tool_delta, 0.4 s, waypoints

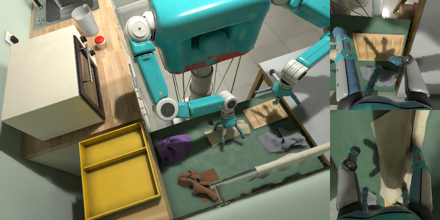R 194 991 367, 11 92 -38, 51 28 81, 126, tips 0 -72 123, 73 0 123, 0 73 123, -73 0 123. L 422 893 496, 1 100 0, 42 0 91, 24, tips 0 19 123, 93 0 112, 0 -19 123, -96 0 109. Base. Camera 1773, -12 88 46, 99 14 0

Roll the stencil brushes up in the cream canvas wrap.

R504503501500499501500t500501501i500500500m500500500r499500500 L500500500500500500501t500501500i503500497m500500500r500500500 B501500500
